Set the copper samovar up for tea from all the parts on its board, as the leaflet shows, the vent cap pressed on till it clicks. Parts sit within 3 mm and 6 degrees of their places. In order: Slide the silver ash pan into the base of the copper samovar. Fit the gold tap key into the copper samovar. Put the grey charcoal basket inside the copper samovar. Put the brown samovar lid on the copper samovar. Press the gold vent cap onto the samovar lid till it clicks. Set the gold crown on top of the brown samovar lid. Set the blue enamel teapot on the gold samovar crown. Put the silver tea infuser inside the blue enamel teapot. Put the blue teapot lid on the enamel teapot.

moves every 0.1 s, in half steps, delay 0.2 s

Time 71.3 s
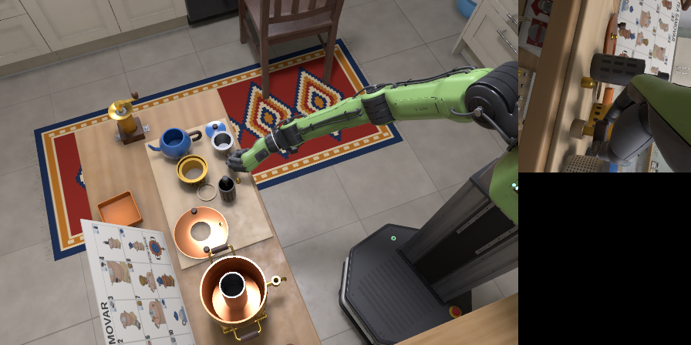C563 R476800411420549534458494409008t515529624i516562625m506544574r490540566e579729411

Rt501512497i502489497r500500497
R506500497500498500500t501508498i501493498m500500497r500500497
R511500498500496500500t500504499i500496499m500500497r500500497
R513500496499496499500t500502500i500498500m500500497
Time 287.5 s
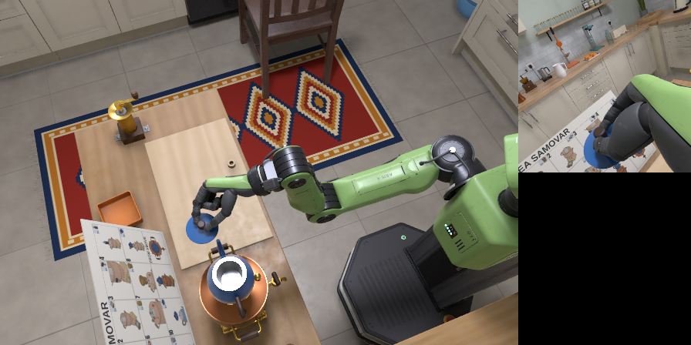C563 R471713324454554430416498554004t515534624i515561625m507545563r490543556e539758354

R552500421500478508500
R535518448499484506500
R518528476
R505522493
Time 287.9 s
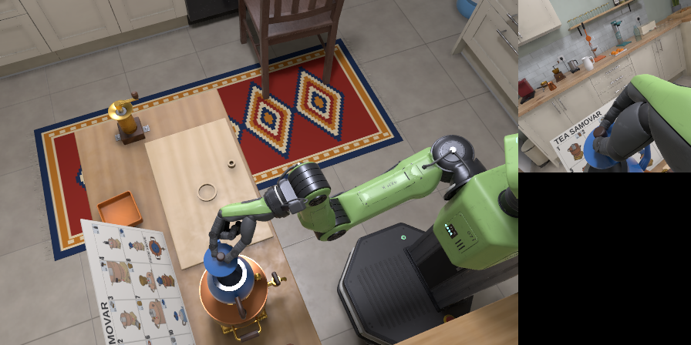C563 R481710308462552424409493540004t515534624i515561625m507545563r490543556e543758342

R502508498
hold
hold
R502504500
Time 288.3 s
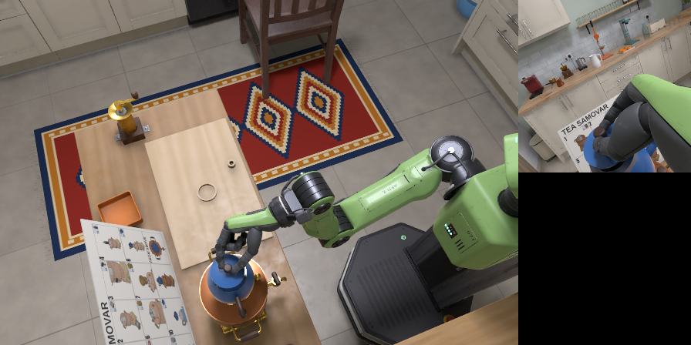C563 R484714303465552422407491536004t515534624i515561625m507545563r490543556e545762340

R504508501498500502500
R504510499
R504510499
R502510500
